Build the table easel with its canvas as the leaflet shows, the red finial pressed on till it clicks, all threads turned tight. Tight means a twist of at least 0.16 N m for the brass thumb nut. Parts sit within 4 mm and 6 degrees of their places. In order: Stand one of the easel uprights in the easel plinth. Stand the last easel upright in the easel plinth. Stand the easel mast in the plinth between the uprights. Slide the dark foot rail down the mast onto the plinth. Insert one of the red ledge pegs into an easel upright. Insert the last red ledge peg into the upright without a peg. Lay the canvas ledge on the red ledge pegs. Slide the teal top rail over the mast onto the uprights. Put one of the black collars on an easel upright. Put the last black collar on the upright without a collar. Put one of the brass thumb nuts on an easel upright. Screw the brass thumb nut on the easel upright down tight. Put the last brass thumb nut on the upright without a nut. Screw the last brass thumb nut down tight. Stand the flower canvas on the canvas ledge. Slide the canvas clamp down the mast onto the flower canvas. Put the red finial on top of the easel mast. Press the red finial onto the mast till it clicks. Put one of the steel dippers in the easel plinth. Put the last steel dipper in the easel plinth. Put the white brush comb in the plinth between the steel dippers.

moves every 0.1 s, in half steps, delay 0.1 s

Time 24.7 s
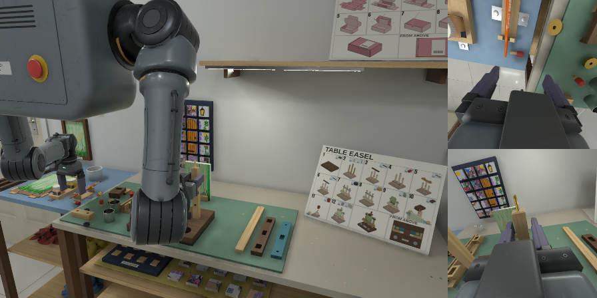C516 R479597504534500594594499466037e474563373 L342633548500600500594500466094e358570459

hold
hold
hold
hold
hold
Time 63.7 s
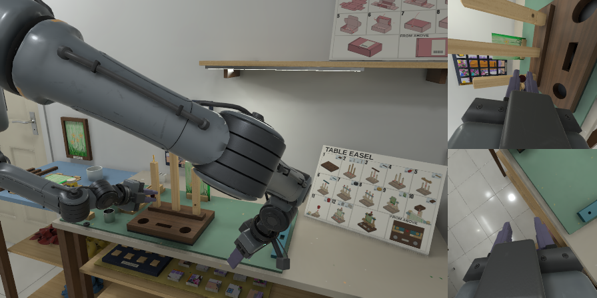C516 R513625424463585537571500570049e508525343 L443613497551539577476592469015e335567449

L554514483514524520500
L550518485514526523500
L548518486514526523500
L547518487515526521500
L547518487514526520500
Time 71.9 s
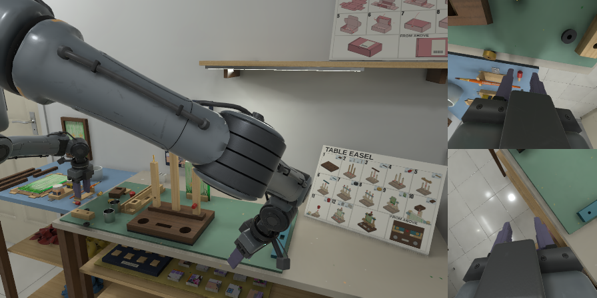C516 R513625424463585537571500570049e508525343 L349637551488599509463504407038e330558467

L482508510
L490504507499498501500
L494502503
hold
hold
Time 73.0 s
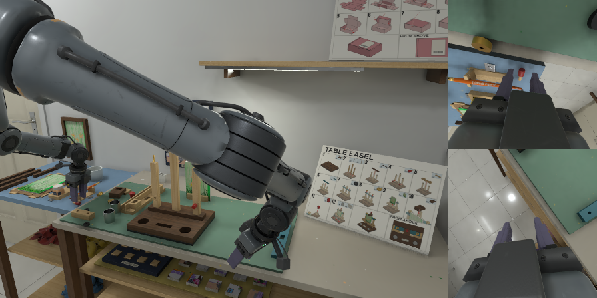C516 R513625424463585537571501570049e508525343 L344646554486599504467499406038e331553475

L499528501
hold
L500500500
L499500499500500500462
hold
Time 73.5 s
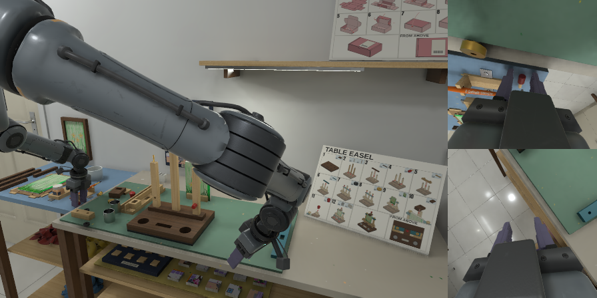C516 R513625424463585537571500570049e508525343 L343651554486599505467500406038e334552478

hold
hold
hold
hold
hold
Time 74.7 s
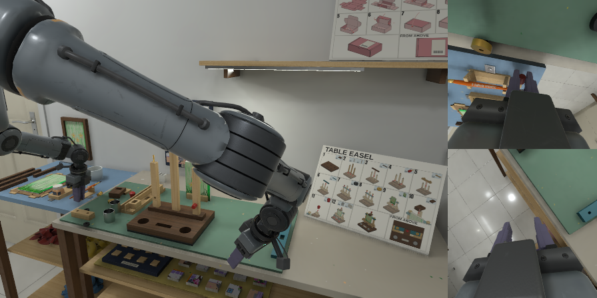C516 R513625424463585537571501570049e508525343 L344645554487599506466501406015e331553475

L543478478506522489500
L555478471506528486500e496526453
L562478466506530483500
L565478466507530484500
L564476468507532484500
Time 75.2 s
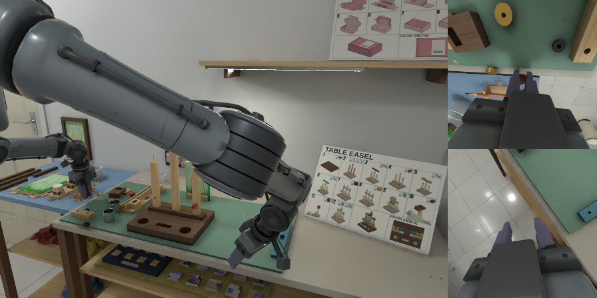C516 R513624424463585537571501570049e508525344 L358638546501599513445511417015e329559464

L565476466507532482500
L567476465507530482500
L565476464507530484500
L565478464506532483500e509512475
L564478465507532482500
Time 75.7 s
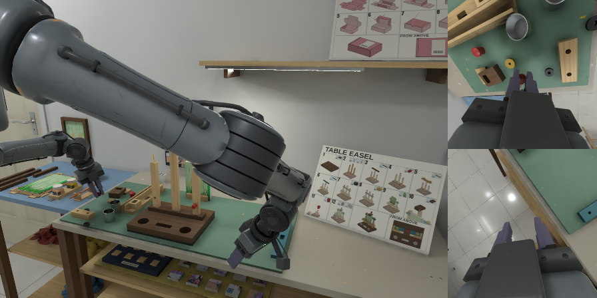C516 R513625424463585537571501570049e508525344 L376631536521596517426527438015e329563455

L565482464507532482500
L565484464507532484500
L567486462509530483500
L567490462507530482500e511508483
L567494459506532483500e516506487
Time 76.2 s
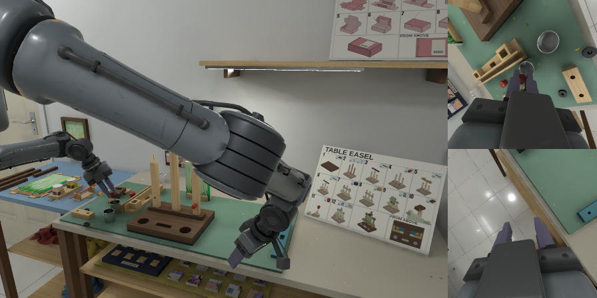C516 R513624425463585537571500570049e508525343 L394626526541590514417543465015e330565450

L568494461509532483500e513504493
L568496461509532483500e513504493
L565498458506530483500
L567498459506530483500
L565498461509532483500
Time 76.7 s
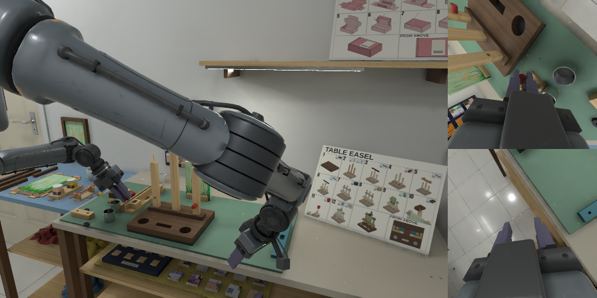C516 R513625424463585537571501570049e508525343 L413625514558581505419558494015e334567447

L567496459509532483500
L564496459507530484500e527502504
L554498463506528486500e527502504
L544498473504522487500
L531498489503514492500
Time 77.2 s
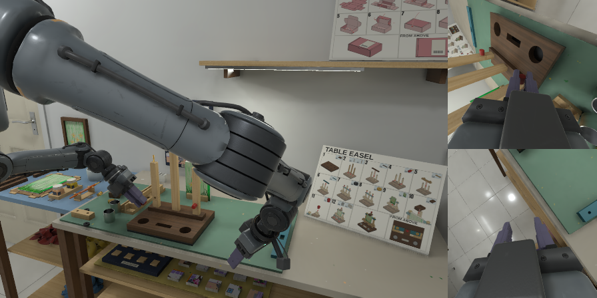C516 R513625424463585537571500570049e508525343 L430625503569572492430569520015e339567449

L520498503501508496500
L511500509
L506500509
hold
L499502501
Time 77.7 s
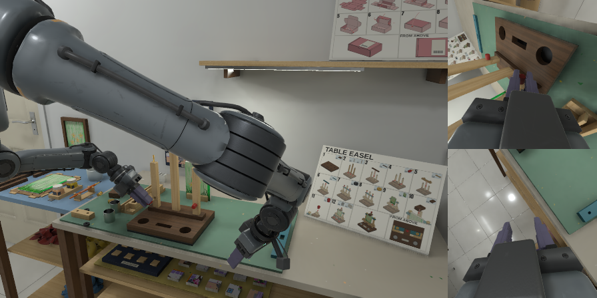C516 R513625424463585537571500570049e508525343 L435624504571570489434571524015e343566452

hold
hold
hold
L500498506
L501498510497500500500
L503498511
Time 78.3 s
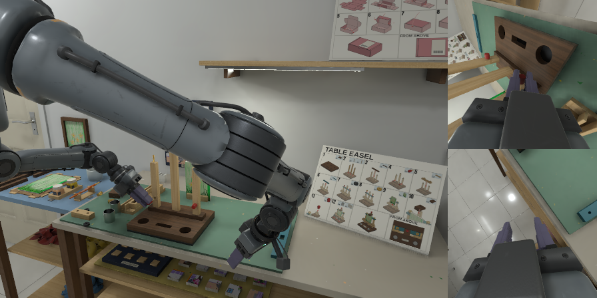C516 R513625424463585537571501570049e508525343 L434624505570570488434571524015e343566453

L504498510500500503500
L503500508503500508500
L503500508504500516500
L504500510507500518500
L504500510507500518500
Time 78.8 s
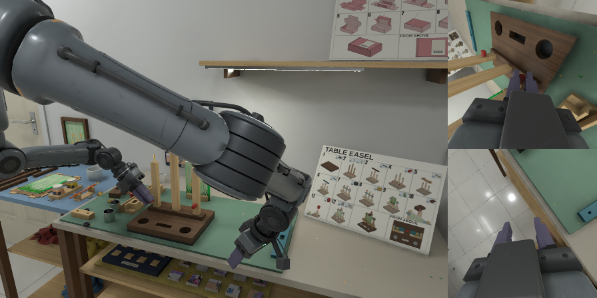C516 R513625424463585537571501570049e508525343 L435624507564576490428565525015e345565456

L503500508506500511500
hold
hold
L503498508497498489500
L503496508493498482500
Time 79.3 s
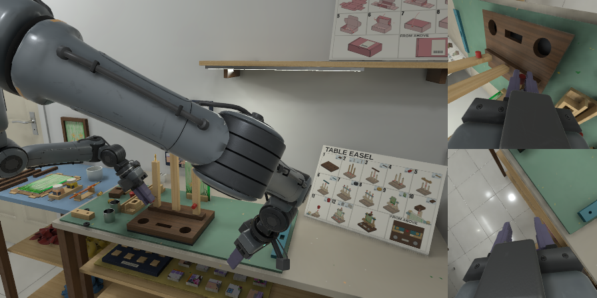C516 R513625424463585537571501570049e508525343 L435624508560580491424560527015e346564458

L503498508499498496500
L503498508507498513500
L503498508507498513500
hold
hold
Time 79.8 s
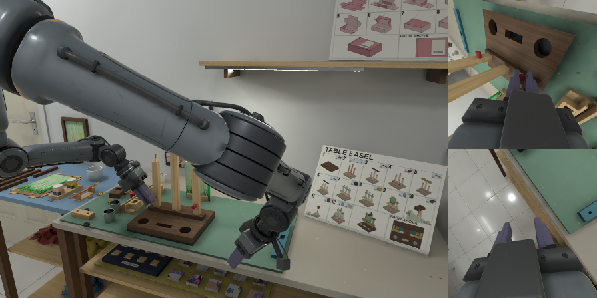C516 R513625424463585537571501570049e508525343 L435624508559581491423559527015e346564458

L503498508497498489500e501502493
L503498508496498482500e500502492
L503498508501500496500e500500497
L503498508507500513500
L503498508506498511500
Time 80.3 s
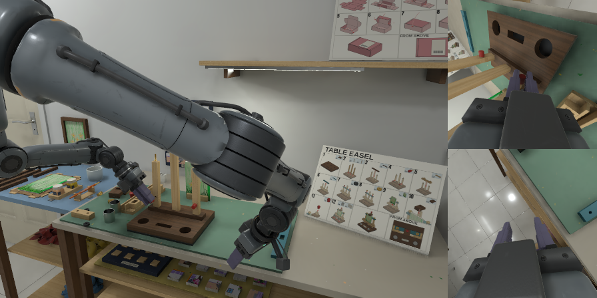C516 R513625424463585537571501570049e508525344 L435625508562578490426562526015e346564457

L503498508503498503500
hold
hold
L497498494500498497500
L494500483499500496500
L494502483497500492500
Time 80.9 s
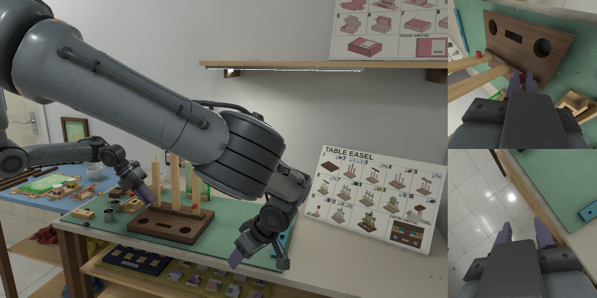C516 R513625424463585537571501570049e508525343 L435624507559580491424559527015e345565457

L499500490497500489500
L499500496499500487500
L500500497499500487500
L500500497497498489500
L501500499497498492500
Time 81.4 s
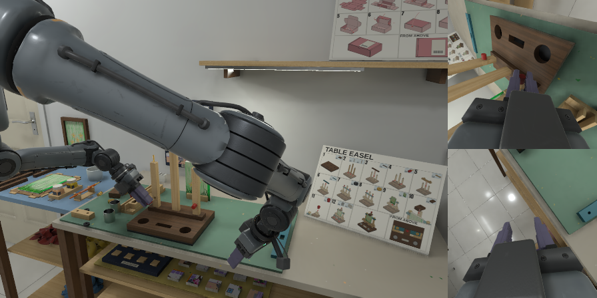C516 R513625424463585537571500570049e508525344 L434624505567573490430567525015e343566453

L499500499499500496500
L499500499500500497500
hold
hold
hold
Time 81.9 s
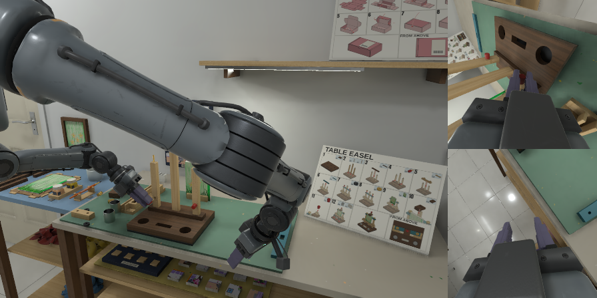C516 R513625424463585537571501570049e508525344 L434624504571570489433571524015e342566452

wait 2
L501498504
L503496508497500500500
L503498511
L503500511500500503500
L504500510503500508500
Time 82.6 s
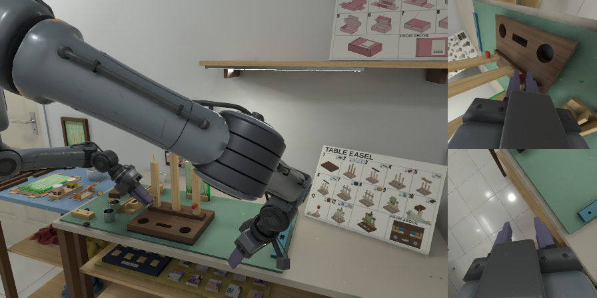C516 R513625425463585537571500570049e508525344 L435624506571570489433571523015e343565454

L504500510506500514500
L503500508507500518500
L503500508507500518500
L501500507504500513500
L500500503e508500500
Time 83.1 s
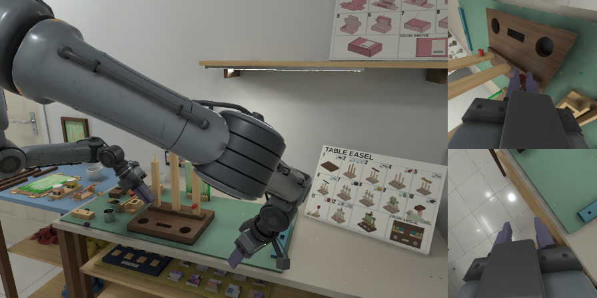C516 R513625424463585537571500570049e508525344 L436624508561579492425560526015e345564457

hold
hold
hold
L504500507496500490500
L506500514492500483500
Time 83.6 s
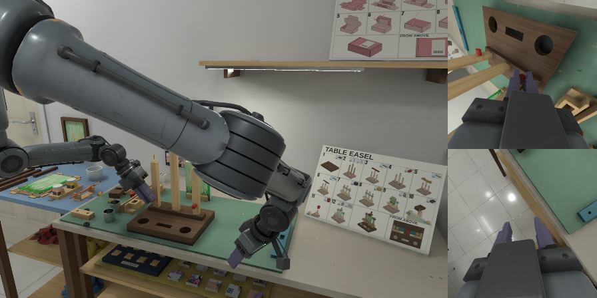C516 R513625424463585537571500570049e508525344 L436624509559580493423558527015e346564457

L504500518490500482500
L507500518492500483500
hold
L501500504499498499500
L501500504500498500500
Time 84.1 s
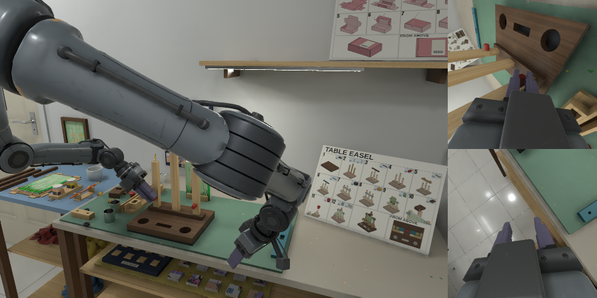C516 R513625424463585537571501570049e508525344 L437624512570570487433571523015e348563461

hold
hold
L500500500
L500500497500500500514
L499500496500500500500
hold
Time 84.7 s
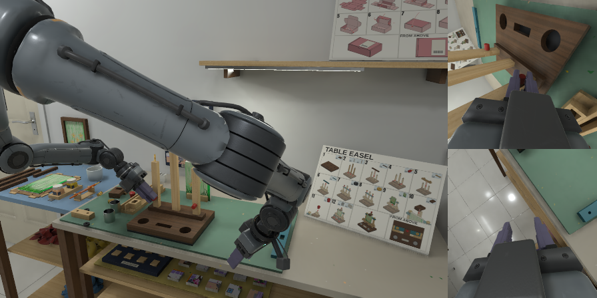C516 R513625424463585537571501570049e508525344 L437624512570570487433571522015e347563461

hold
hold
hold
hold
hold
L483484503500500500533
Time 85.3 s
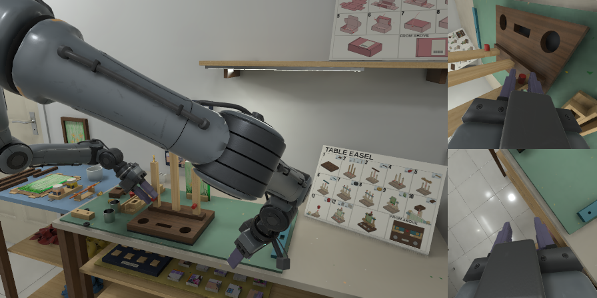C516 R513625424463585537571500570049e508525344 L437624511570570487433571522029e347563460

L465468501
L459468496496496501500
L463478483490492501500e458502491
L468488467484488501500e445500490
L466494457477484503500e443498486
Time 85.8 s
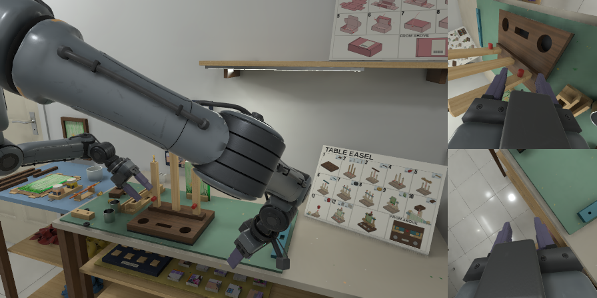C516 R513625424463585537571501570049e508525344 L429618510570570487432571517062e339564459

L469496460473480504500e452496488
L475494472473480504500e462494496
L483490494473480504500e474490514
L489486517473480504500e486482534
L494482540473480504500e494474551
